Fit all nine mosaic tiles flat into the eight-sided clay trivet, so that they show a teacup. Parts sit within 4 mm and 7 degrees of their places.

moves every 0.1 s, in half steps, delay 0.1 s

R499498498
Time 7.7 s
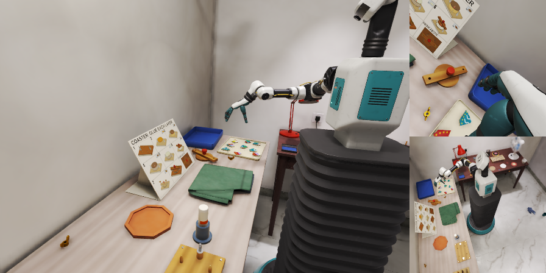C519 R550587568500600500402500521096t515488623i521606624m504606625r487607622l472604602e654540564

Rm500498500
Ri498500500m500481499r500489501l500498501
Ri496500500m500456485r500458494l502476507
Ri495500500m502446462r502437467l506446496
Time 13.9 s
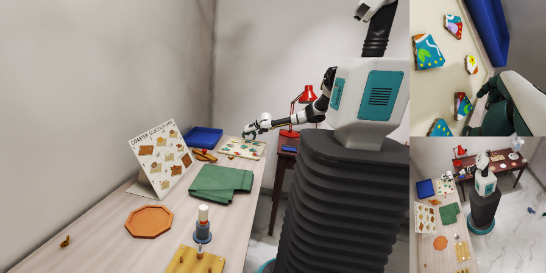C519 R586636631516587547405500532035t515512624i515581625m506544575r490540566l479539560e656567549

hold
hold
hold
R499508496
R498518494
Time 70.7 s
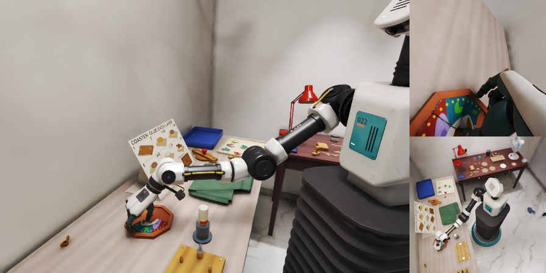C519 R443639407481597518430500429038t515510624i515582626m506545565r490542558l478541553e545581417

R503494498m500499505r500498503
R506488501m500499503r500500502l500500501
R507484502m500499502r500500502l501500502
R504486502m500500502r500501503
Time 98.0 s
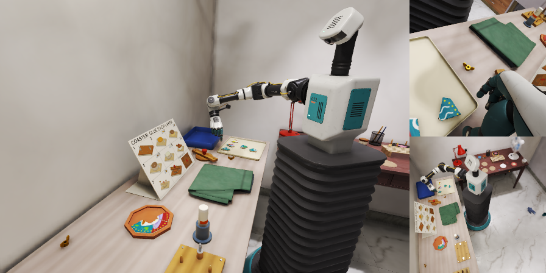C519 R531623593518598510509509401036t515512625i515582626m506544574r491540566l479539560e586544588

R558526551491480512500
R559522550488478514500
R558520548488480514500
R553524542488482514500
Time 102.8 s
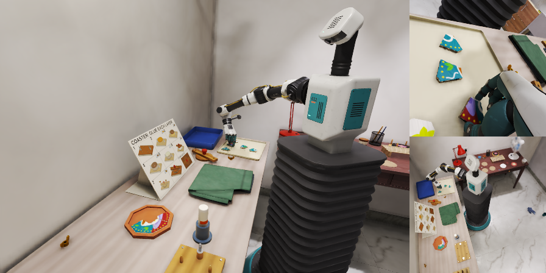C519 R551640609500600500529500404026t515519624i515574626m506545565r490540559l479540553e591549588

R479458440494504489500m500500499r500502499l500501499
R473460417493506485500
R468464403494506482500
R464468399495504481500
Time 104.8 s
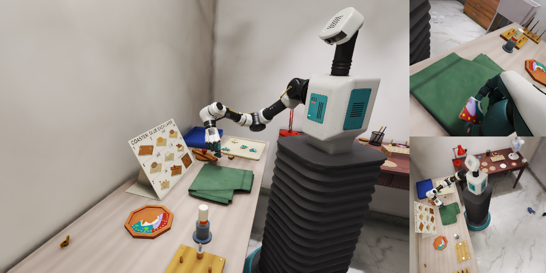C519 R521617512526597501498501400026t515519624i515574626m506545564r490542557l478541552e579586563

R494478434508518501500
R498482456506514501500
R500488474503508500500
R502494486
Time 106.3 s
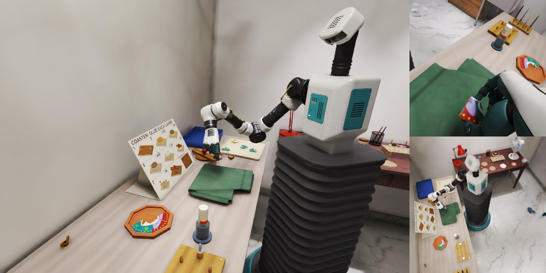C519 R519613499526597503486507401026t515519624i515574626m506545564r490542557l478541552e576597545

hold
B501502498
B507511491
B515524481
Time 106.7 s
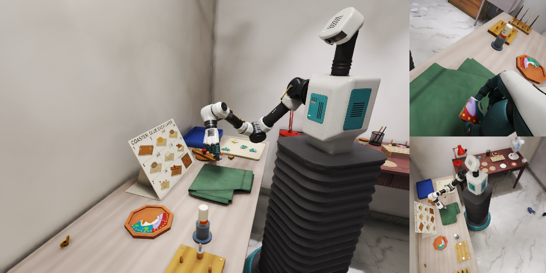C519 R519613499526597502486506401026t515519624i515574626m506545564r490542557l478541552e576597545

B523535472
B528543467
R495498491502500499500 B528544466
B526540468
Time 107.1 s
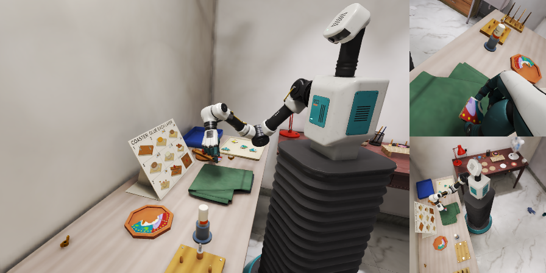C519 R516613490526597501477507403026t515519624i515574626m506545564r490542557l478541552e577597532

B519530476
B511517486
R506498511
hold
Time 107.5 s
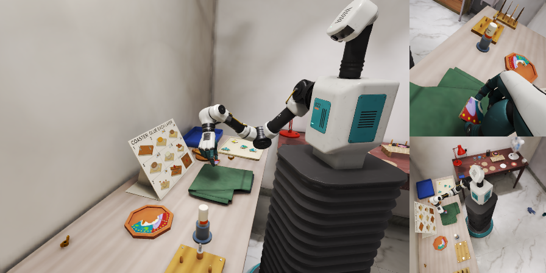C519 R513613483527596499471507405026t515519624i515574626m506545564r490542557l478541552e577596522

Rt502507499i500493499
hold
hold
hold
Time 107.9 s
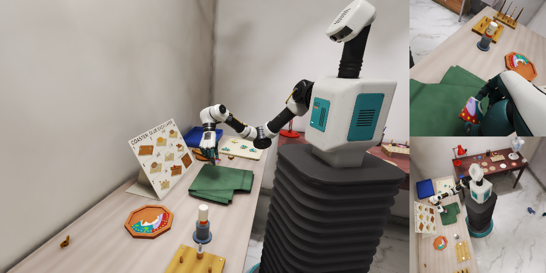C519 R514614486526596499471507405026t517519624i515574625m506545564r490542557l478541552e577597522

hold
hold
Rt499507499
hold
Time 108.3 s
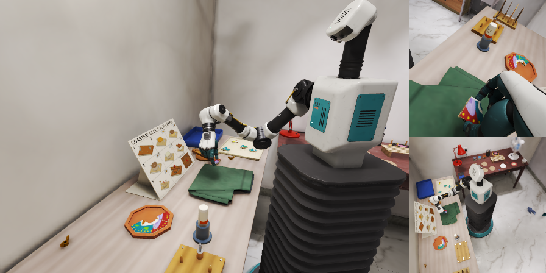C519 R514613485526596499471507404026t517519624i515574625m506545564r490542557l478541552e577597521

R500498497
R491500492498502501500
R479504486496502501500
R463510476494506502500
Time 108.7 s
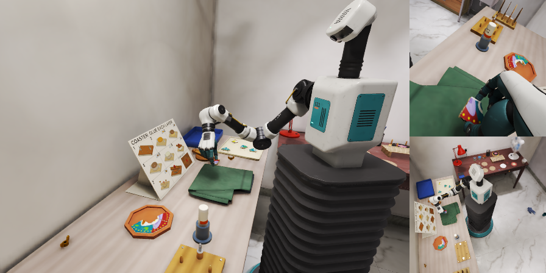C519 R513614485526596498471506405026t516519624i515574625m506545564r490542557l478541552e576597521

R450516465491508502500
R438518450491512505500
R429518439492516506500
R427516430495518507500
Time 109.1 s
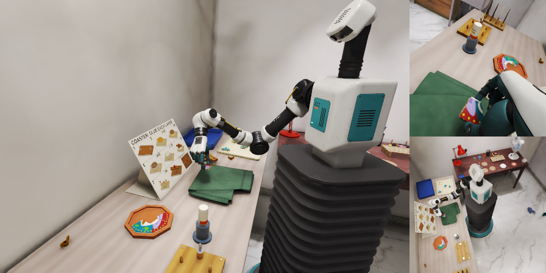C519 R501618476524597490464499407026t516519624i515574625m506545564r490542557l478541552e570599510

R426514425498520507500
R428510427501522507500
R426510428502522506500
R426512425507520505500
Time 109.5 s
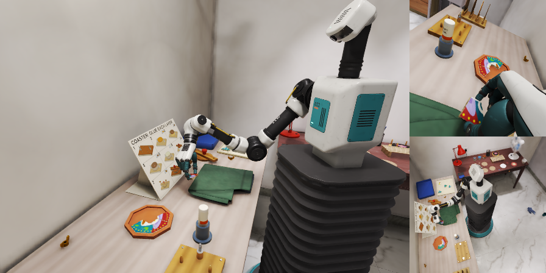C519 R485621461519597485451496413026t516519624i515574625m506545564r490542557l478541552e562599491

R428514424508518504500
R431516422511518504500
R434518419513520507500
R442520413515520513500
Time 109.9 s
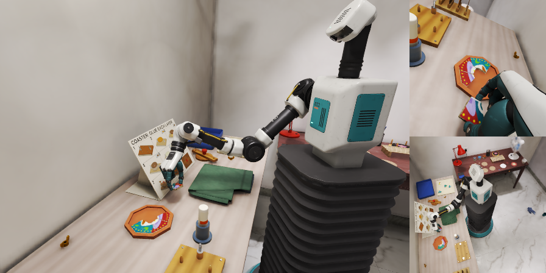C519 R469625446516598489440500420026t516519624i515574625m506545564r490542557l478541552e553593474

R449520413516520518500t499507499i501492499
R458524421515516519500
R469526438512510519500
R485528461507506512500
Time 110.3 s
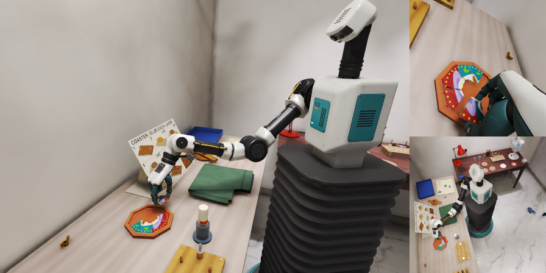C519 R459631430505600498431502428026t515519624i515574625m506545564r490542557l478541552e550586458

R494526482503504508500
R498518494
hold
hold
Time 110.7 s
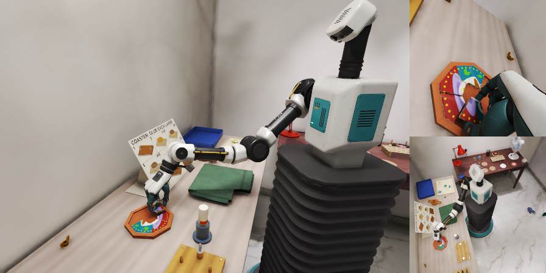C519 R456636426500600500429500429026t515519624i515574625m506545564r490542557l478541552e550584454

hold
R504506502500498500500
R504512505
R502514506500498500500
R502510503
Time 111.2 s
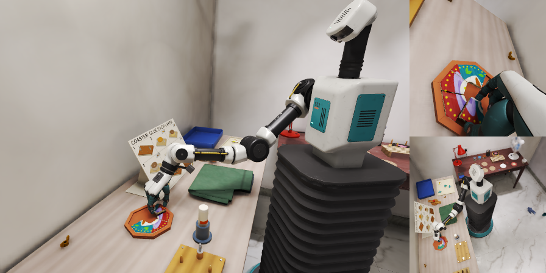C519 R457637427500600500430500429026t515519624i515574625m506545564r490542557l478541552e550584455

R503506500
hold
R502500499
R502498499
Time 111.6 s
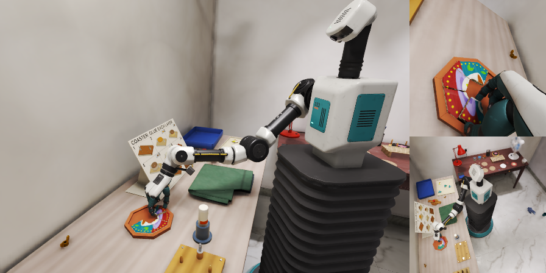C519 R457639427500600500430500428026t515519624i515574625m506545564r490542557l478541552e550584455

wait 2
Rt500504500i500496500
Rt500501500i500499500
Rt500498500i500502500
Rt500496500i500504500
hold
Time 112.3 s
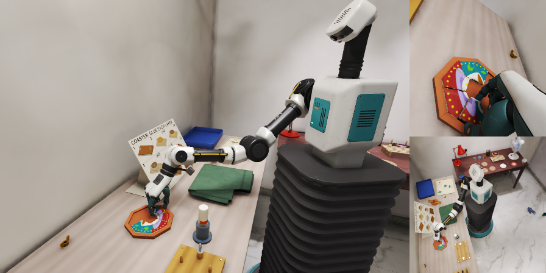C519 R457639427500600500430500428027t515518624i514575626m506545564r490542557l478541552e550584455

Rt500498500m500500502r500499502l500499501
Rm500499505r500499504l501498503
Rm500500506l501498503
Rm500500506r500500504l500499505
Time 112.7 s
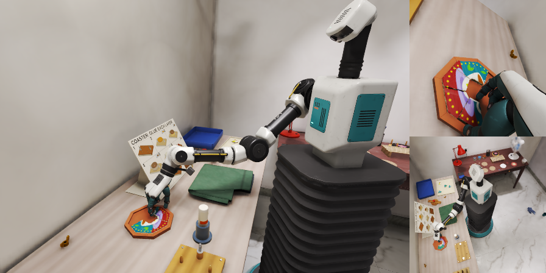C519 R457639427500600500430500428032t515515624i514579626m506544567r490541559l478540553e550584455

R503496500m500500505r500501503l500500504
R504496502r500500502
R507498505r500500502l500500502
R509498505
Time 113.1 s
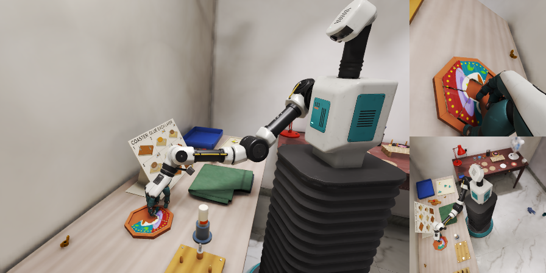C519 R457639427500600500430500428032t515515624i514579626m506544573r490542564l478539558e550585456

R509496505r500499501
R507494505r500499501
R504496502l501500500
R502492499
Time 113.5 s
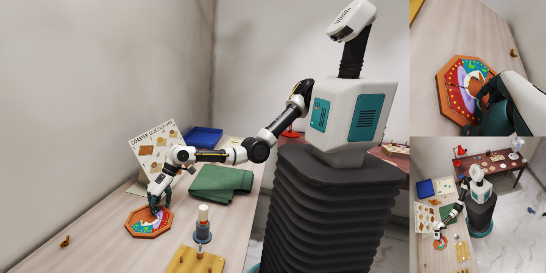C519 R458639429500600500430500428032t515515624i514579626m506544574r490541565l478539560e552586456

R501486494i501499499
R498484494
hold
Ri500501500
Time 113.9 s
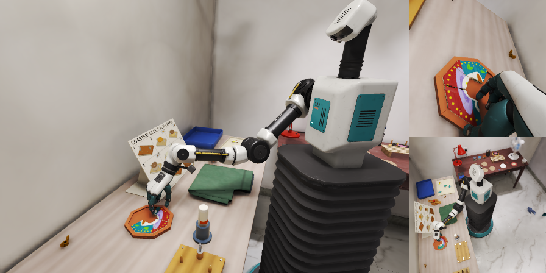C519 R458638428500600500430500428031t515515624i515578625m506544574r490540566l479539560e551586456

hold
hold
R504482502499502498500t500497500i500503500
R503466508498504497500
R502452519492510493500
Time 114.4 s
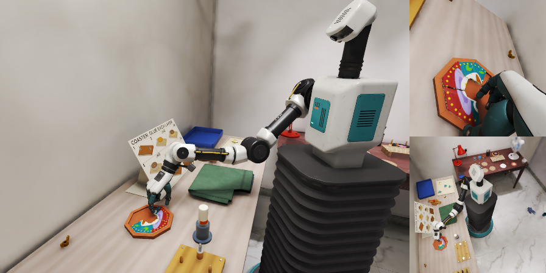C519 R458636429501600499430500429034t515513624i515580625m506544574r490540566l479539560e551586456

R502446529487516487500
R503442543484520482500
R503440553481524479500
R507442558480526478500
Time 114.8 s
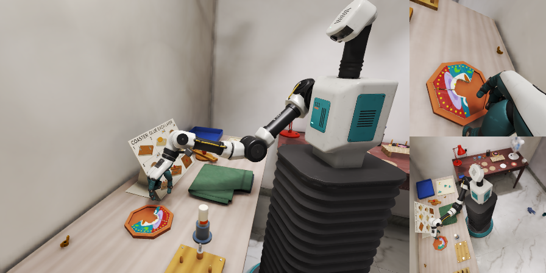C519 R458627434508599491423500436036t515512624i515582625m506544574r490540566l479539560e550586460

R510446561479526476500
R512450567480526478500
R513450571480526478500
R516454576480526478500
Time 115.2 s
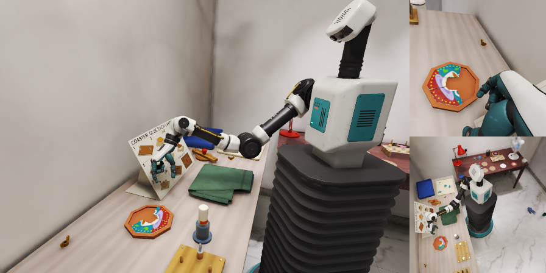C519 R460616447520594474413505451036t515512624i515582625m506544574r490540566l479539560e548587471

R518456582480528478500
R523458588482528476500
R527460593482528476500
R531464598483528478500
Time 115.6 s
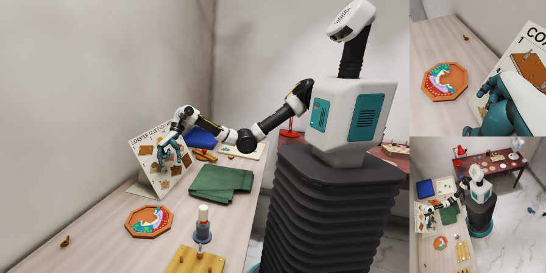C519 R465606465528584454406515470036t515512624i515582625m506544574r490540566l479539560e549589488

R534468603484530480500
R539472604487530480500
R543474606487530480500
R547476608487532480500
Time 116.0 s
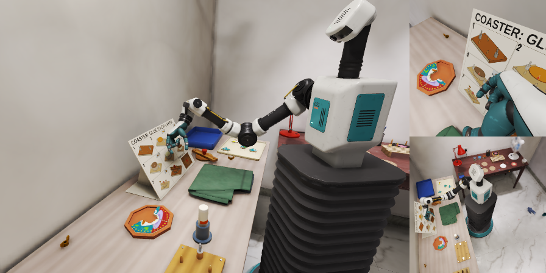C519 R472600486528574439404527488036t515512624i515582625m506544574r490540566l479539560e555588510

R549478604487532480500
R551480597488532479500
R551482592490530477500
R551484585492530476500
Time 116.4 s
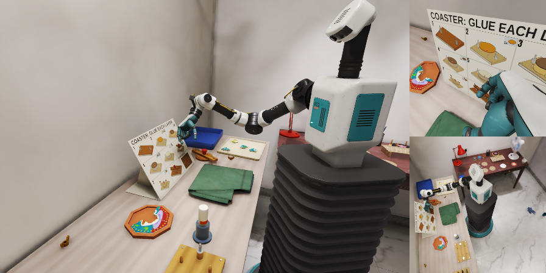C519 R482596507523564427409541507036t515512624i515582625m506544574r490540566l479539560e569581535

R549486579493530475500
R545490571495530474500
R541496569496530472500
R539502566498528471500
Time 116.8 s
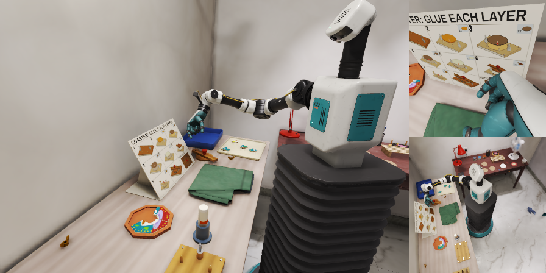C519 R491593523518557420421557523036t515512624i515582625m506544574r490540566l479539560e583565553

R538506564501526472500
R538510564502526470500
R538514564504526469500
R542518564504524469500
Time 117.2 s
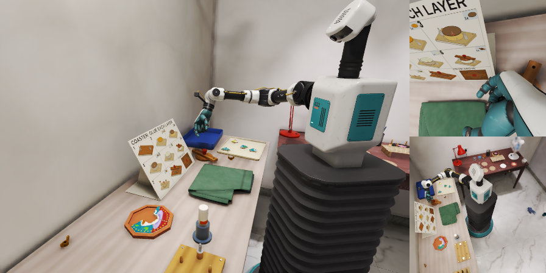C519 R498595535514554417438570535036t515512624i515582625m506544574r490540566l479539560e589549560

R545522564505524468500
R548524564507524469500
R552526563505522468500
R558526561504522466500
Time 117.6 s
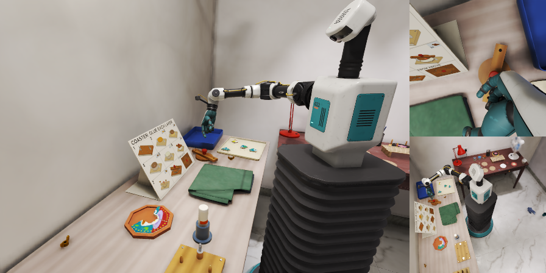C519 R507601551510553416466581547036t515512624i515582625m506544574r490540566l479539560e591540562

R560526557504522466500
R564524556504522466500
R566524552503520468500
R568522548503520468500
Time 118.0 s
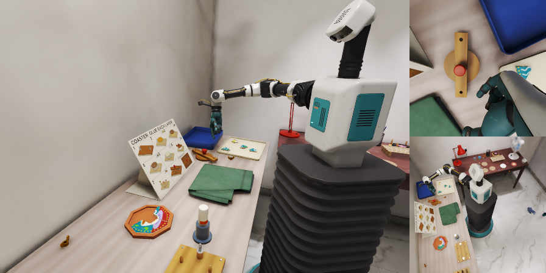C519 R518606562509553415490585552036t515512624i515582625m506544574r490540566l479539560e591536563

R570520544501522466500
R572518540501524466500
R573518535501524466500
R572514530501522469500
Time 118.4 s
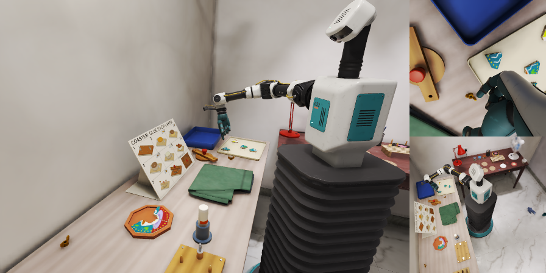C519 R531611572508551414519584551036t515512624i515582625m506544574r490540566l479539560e592538563

R572514527501524469500
R571510523499524470500
R570510519499526470500
R568510515499526470500
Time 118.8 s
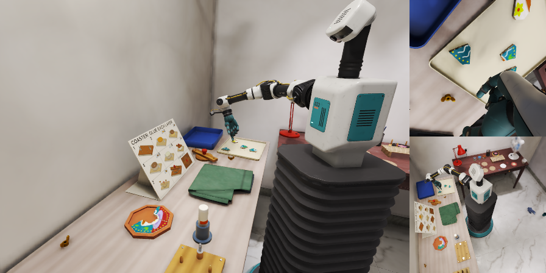C519 R546616579503549413549575544036t515512624i515582625m506544574r490540566l479539560e593539563

R565508512501528472500
R563508509501528472500
R559504510503528472500
R555506505502530473500
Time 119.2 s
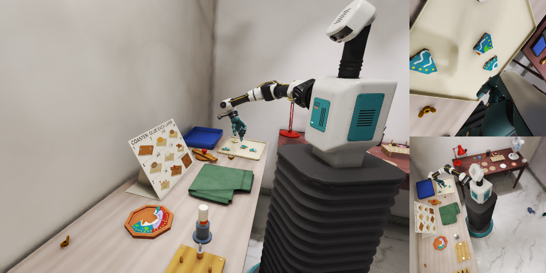C519 R557618583496549413569565534036t515512624i515582625m506544574r490540566l479539560e594540563

R552504502503530475500
R548506500503530475500
R546504500504530476500
R542506498506532478500
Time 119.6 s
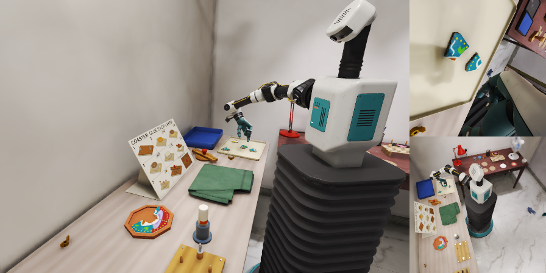C519 R567621585487552416585550518036t515512624i515582625m506544574r490540566l479539560e595541563

R539504498507532477500
R533504497507532477500
R530506497508532478500
R530506497508532478500
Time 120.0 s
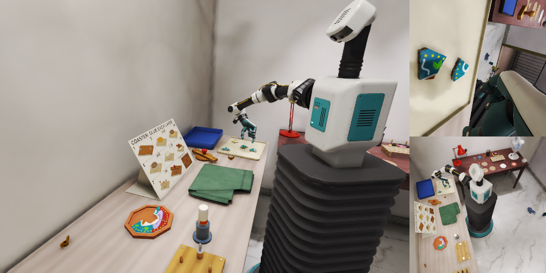C519 R575624587476560423594533496036t515512624i515582625m506544574r490540566l479539560e596541563

R528504496508530481500
R519500495506518488500
hold
hold
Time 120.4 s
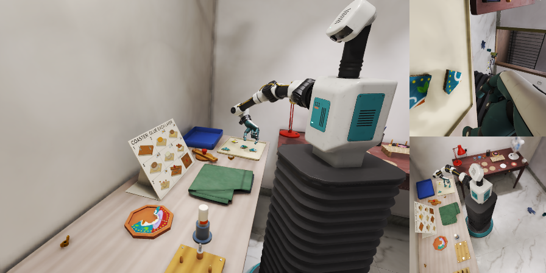C519 R579626587470566431595523481036t515512624i515582625m506544574r490540566l479539560e597541563

R501492492500500500500
hold
R502494493
hold
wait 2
